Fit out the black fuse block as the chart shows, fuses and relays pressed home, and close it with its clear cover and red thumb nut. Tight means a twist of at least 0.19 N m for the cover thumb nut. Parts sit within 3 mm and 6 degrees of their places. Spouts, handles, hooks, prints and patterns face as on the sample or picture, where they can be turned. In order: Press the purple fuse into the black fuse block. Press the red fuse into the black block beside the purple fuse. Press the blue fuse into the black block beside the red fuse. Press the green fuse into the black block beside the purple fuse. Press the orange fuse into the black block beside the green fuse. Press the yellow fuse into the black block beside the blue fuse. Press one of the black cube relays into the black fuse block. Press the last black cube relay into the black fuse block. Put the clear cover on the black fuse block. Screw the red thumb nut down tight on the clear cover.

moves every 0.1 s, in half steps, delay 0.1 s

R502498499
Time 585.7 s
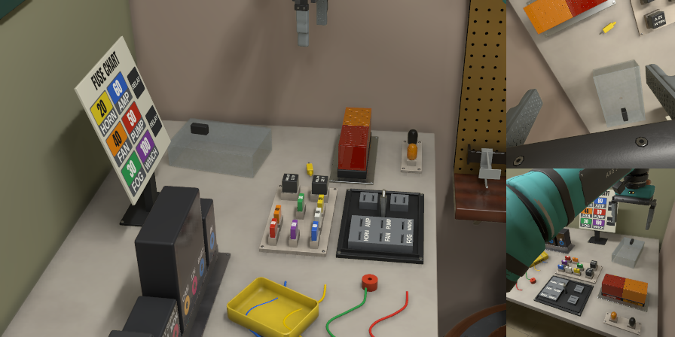C530 R527643623500600500464500407110

B498503501
B493512502
B487525505
B480538507
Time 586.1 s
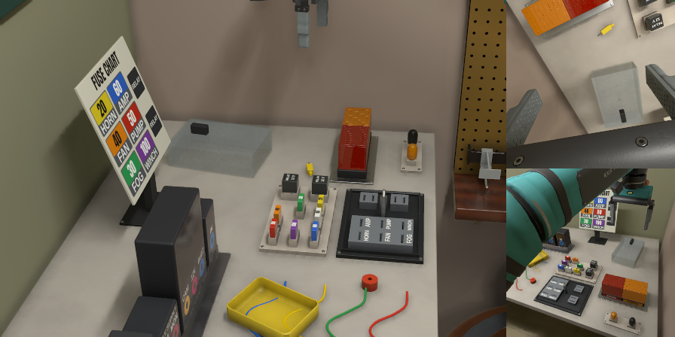C530 R527643620500600500465500406110

B474548509
B470555510
B468559511
B467560511
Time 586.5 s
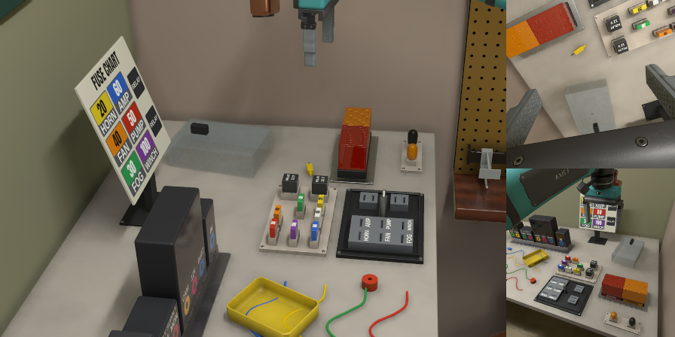C530 R529643594500600500467500406110

B468558511
B471552510
B476544509
B481534507
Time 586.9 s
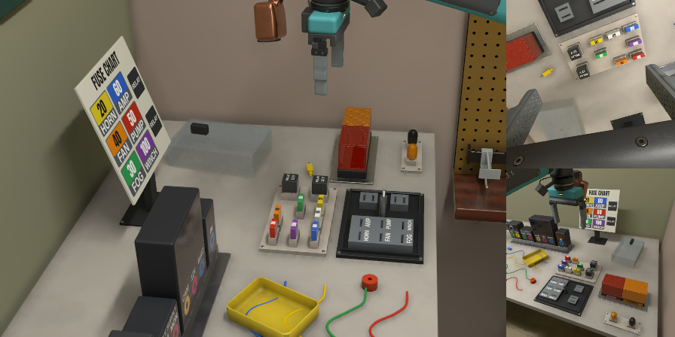C530 R531643568500600500470500405110

B488522505
B495510502
hold
hold
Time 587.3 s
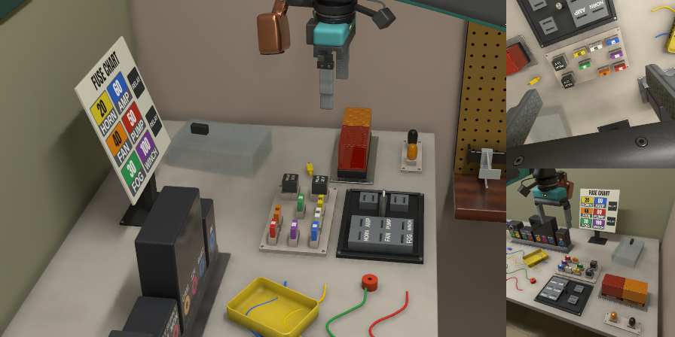C530 R532643555500600500471500404110

hold
hold
hold
hold
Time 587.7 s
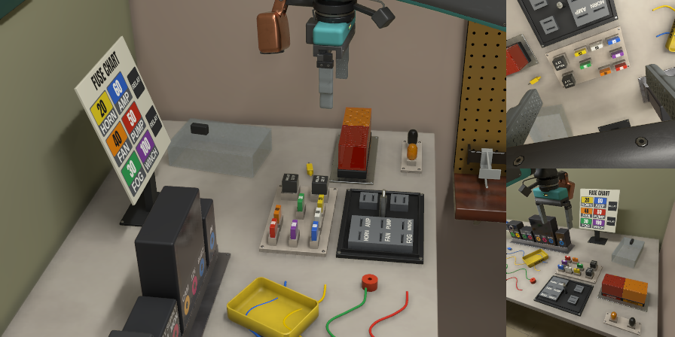C530 R532643556500600500471500404110

R497510497500510500495
R490524493500522500480
R477550485500546500500
R466572480500568500483
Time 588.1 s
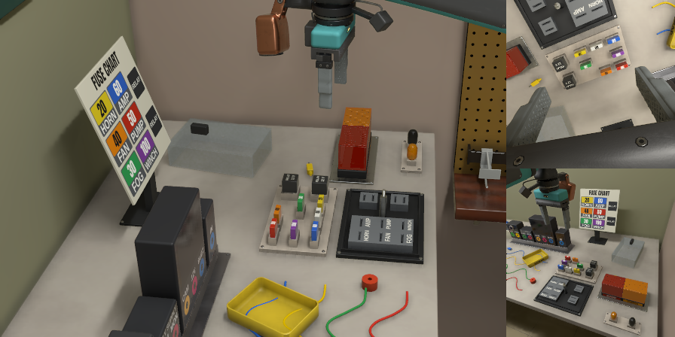C530 R531645555500600500466500406090

R457592475500588500500
R452608471500600500482
R450616471500606500500
R450620471502610501483
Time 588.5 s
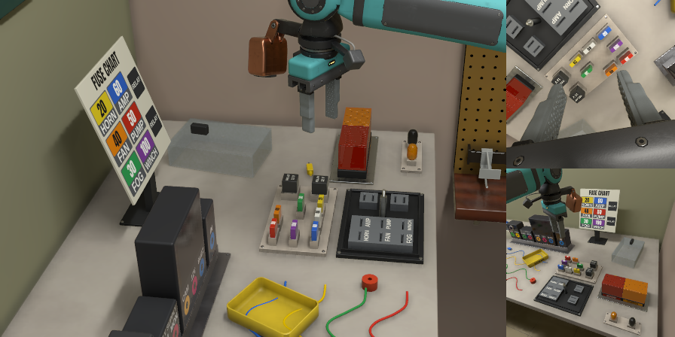C530 R526656552500600500435500424055

R452622471502612501500
R456624474502610501487
R461622476499604502500
R468618480499592502497
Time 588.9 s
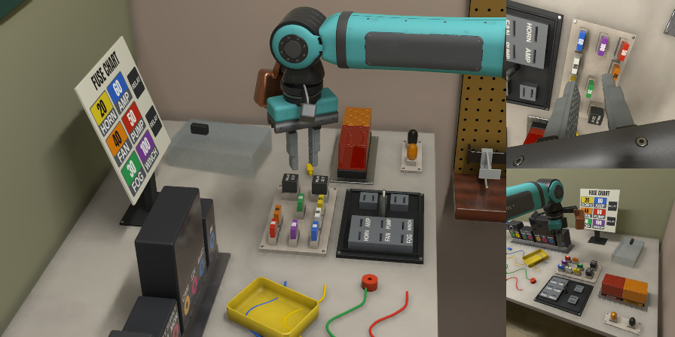C530 R517676548501600500403501477025

R479604485499572502500
R486590490500548500500
R493570494500528500500
R497552497
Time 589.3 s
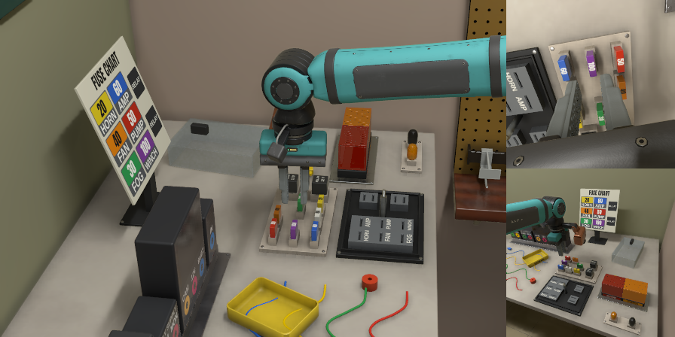C530 R514692546500600500401500514022

R500532500
hold
hold
hold
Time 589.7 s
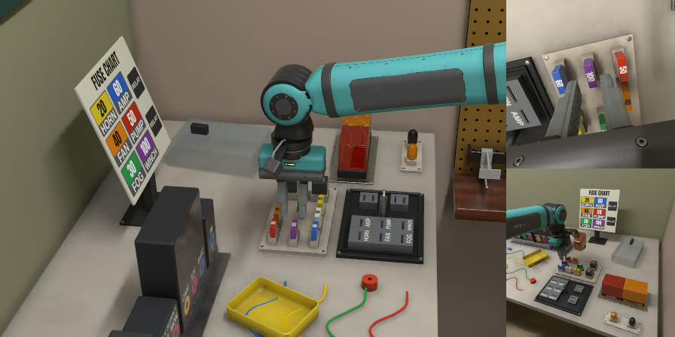C530 R513698546500600500402500518022

R501498498
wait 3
R502496499
R502494499
hold
hold
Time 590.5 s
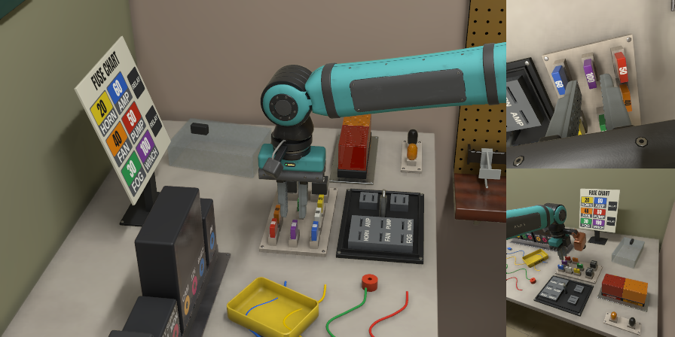C530 R513698546500600500402500518022

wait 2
R502510499
R502524499
R502538499
R502544501
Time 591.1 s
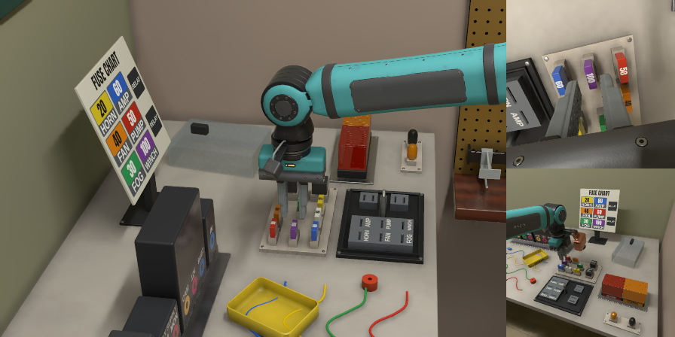C530 R513698545500600500402500518022

R504542501
R502532501
R502520499
R502510499
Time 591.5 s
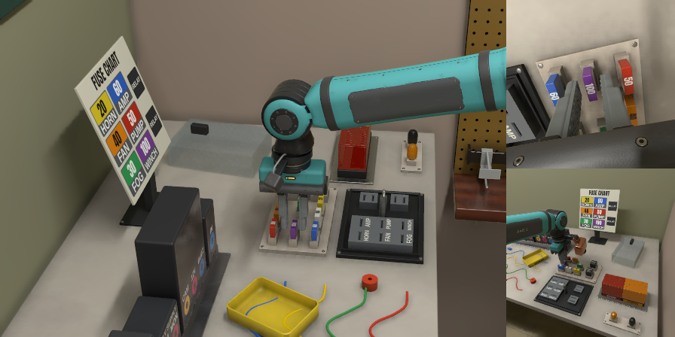C530 R513705546500600500402500518022

hold
R502500501500500500478
hold
hold
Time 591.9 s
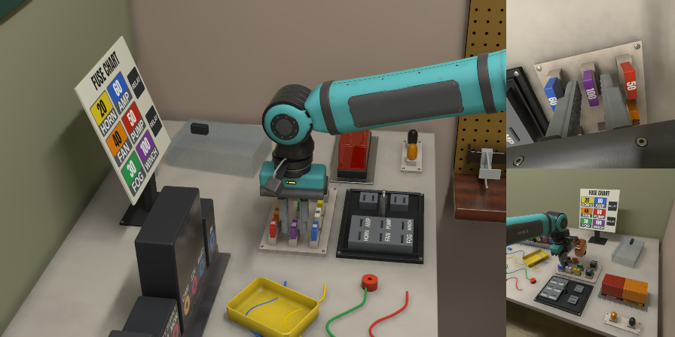C530 R514707545500600500402500518020

hold
R502494499
R502480499
R504462499
R521438500
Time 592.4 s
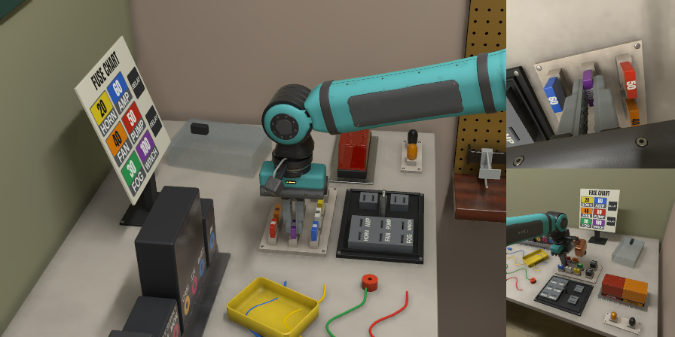C530 R514706546500600500402500518008

R545424503
R579430507
R609448512
R631470514
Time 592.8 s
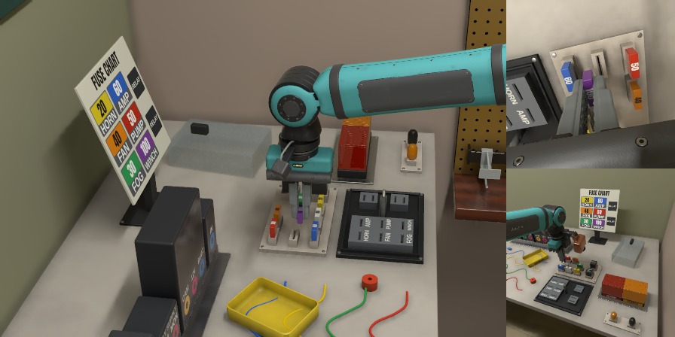C530 R518697546500600500402500518008

R644486516
R648494515
R646498514
R640504513
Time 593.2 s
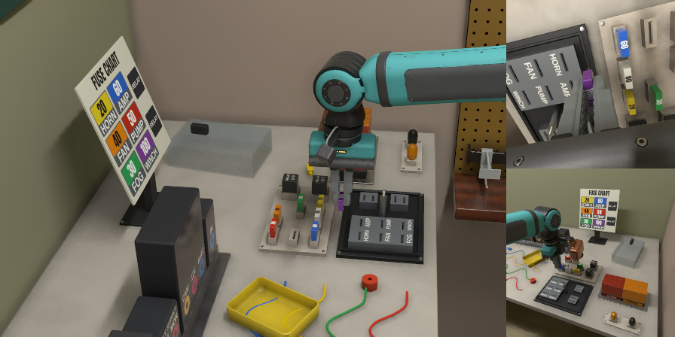C530 R535694548500600499402500518008

R628512511
R605526511
R579538507
R551542505
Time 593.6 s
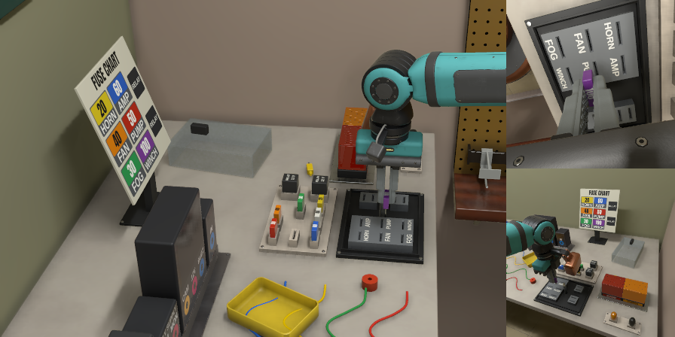C530 R555695550500600499402500518008

R529538502
R515526500
hold
hold
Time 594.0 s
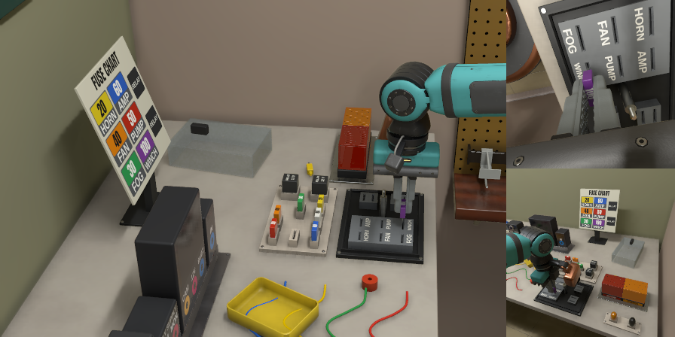C530 R563701551500600500402500518008

hold
hold
R502504499
R502510499
R502518499
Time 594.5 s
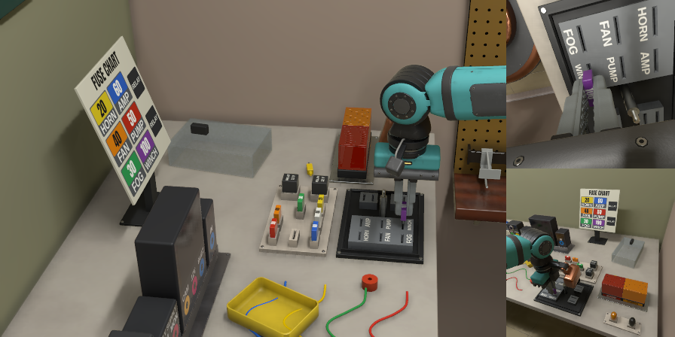C530 R563702550500600500402500518008

R500522500
R500528500
R502532499
R502538499
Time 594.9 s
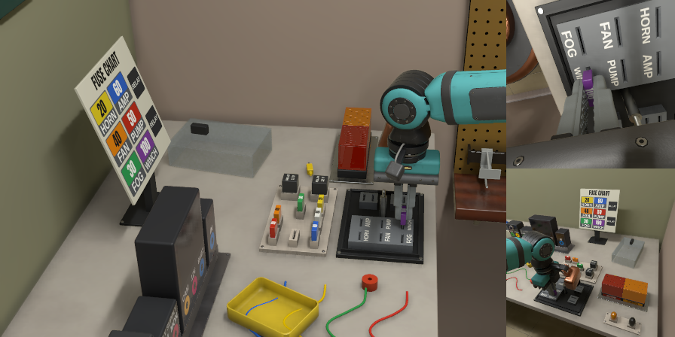C530 R563705550500600500402500518008

R502538499
R502522501
R502512501
R502510501
hold
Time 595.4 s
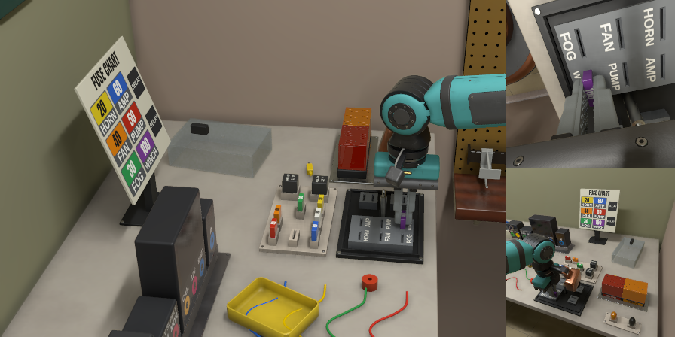C530 R563707550500600500402500518008

hold
hold
R502502499
R502494499
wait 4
R502494501502500501514
hold
hold
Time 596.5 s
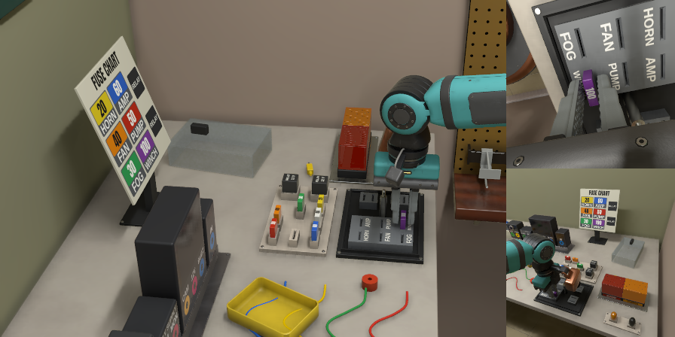C530 R563706550500600500402500518022

hold
R501488498
R501472498
R482456497
R451448496
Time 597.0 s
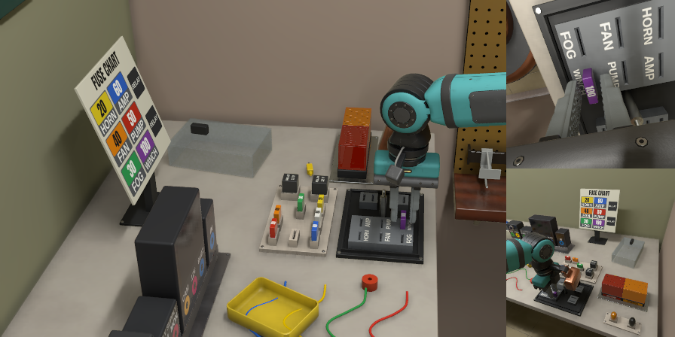C530 R563705550500600501402500518022

R414452495
R381466492
R363480490
R355490490
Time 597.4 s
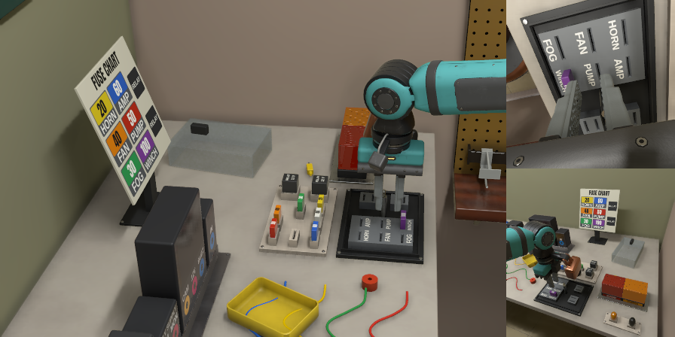C530 R554698550500600501402500518022

R351496489
R351498489
R355500490
R361500490
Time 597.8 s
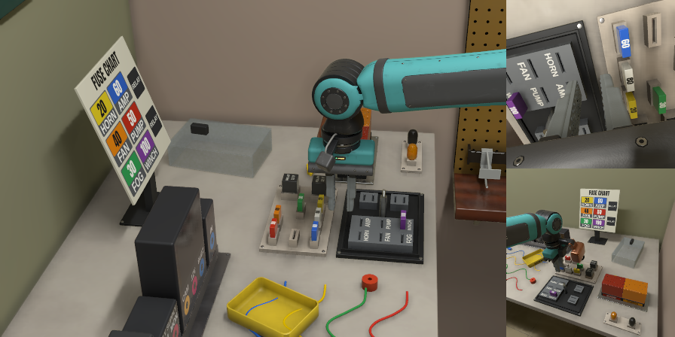C530 R532697549500600501402500518022

R375502492
R392506491
R416512494
R441516495
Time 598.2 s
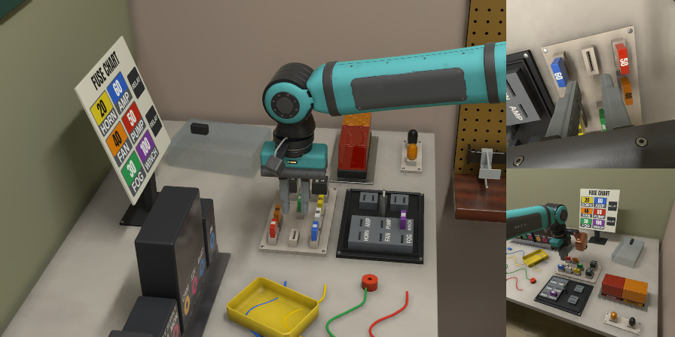C530 R514698548500600501402500518022

R463516497
R482510499
hold
hold
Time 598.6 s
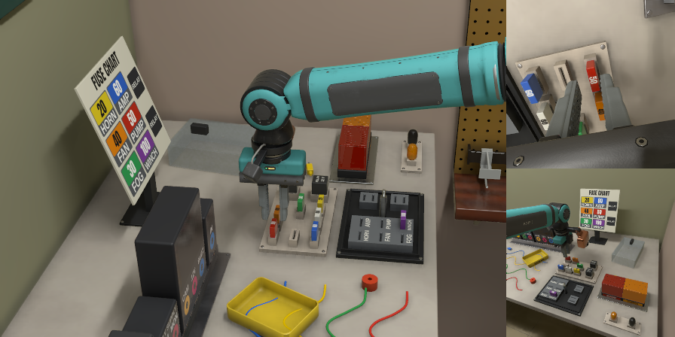C530 R505700547500600501402500518022

hold
hold
R502512501
R502526501
R500536500498500499500
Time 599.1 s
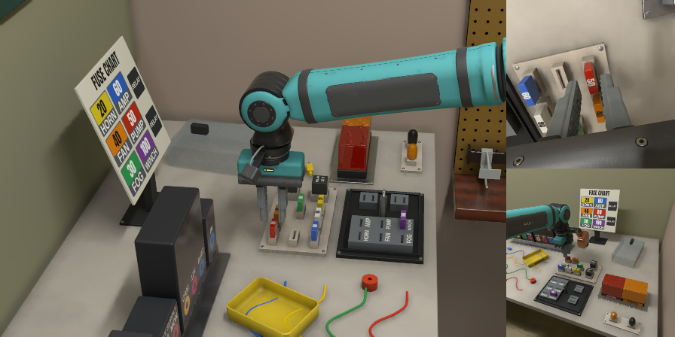C530 R504701547500600501402500518022

R501534498
R501524498
R502512499
hold
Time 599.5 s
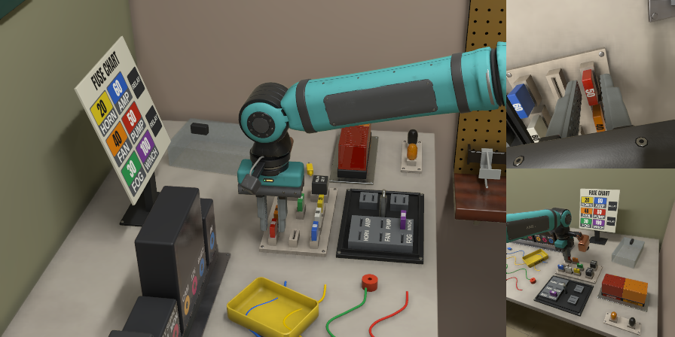C530 R504706547500600500402500518022

R502498501500500500478
R502498501
hold
hold
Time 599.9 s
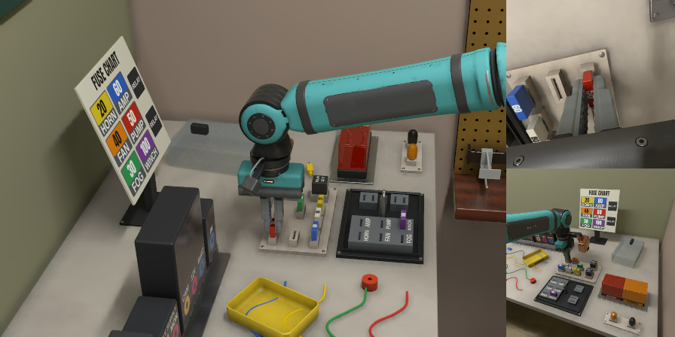C530 R504707547500600500402500518008

R502494499
R502478499
R508456500
R535436502
R569428506
R610438510
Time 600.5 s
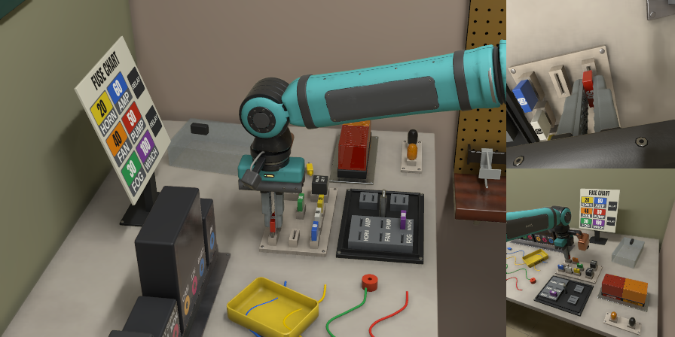C530 R505703547500600500402500518008

R638460514
R654480515
R662492517
R660498516
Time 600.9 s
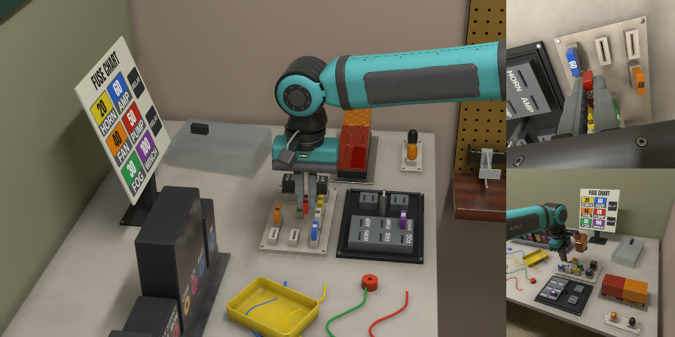C530 R522695549500600500402500518008

R652504516
R632516512
R608528509
R574538505
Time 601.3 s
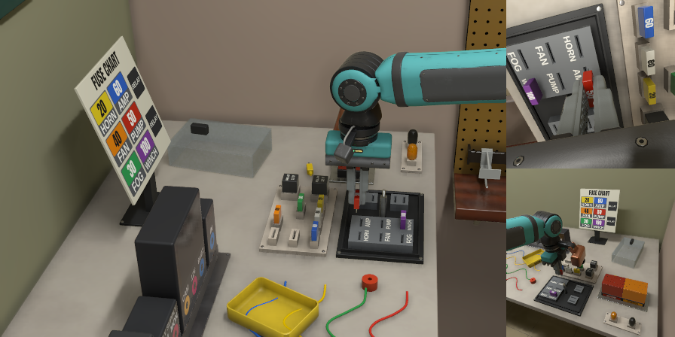C530 R545696551500600499402500518008

R545538503
R522528502
hold
hold
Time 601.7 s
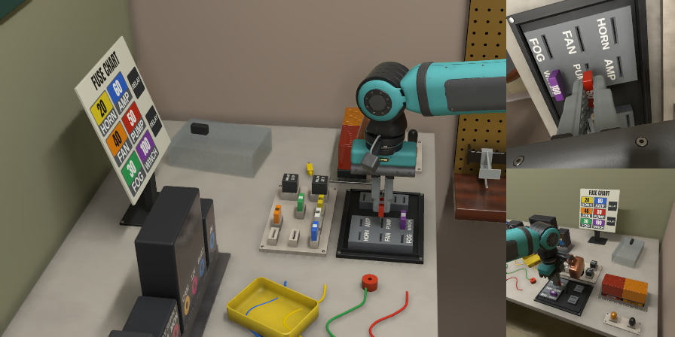C530 R554701552500600500402500518008

hold
hold
R501504498
R501510496
R501518496
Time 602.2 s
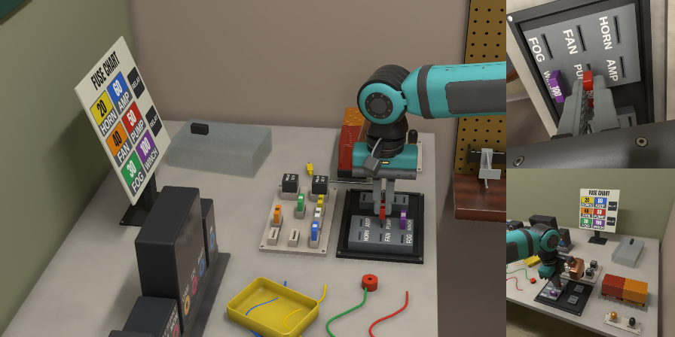C530 R554702552500600500402500518008

R501522498
R502528499501500502500
R502532499
R502536499
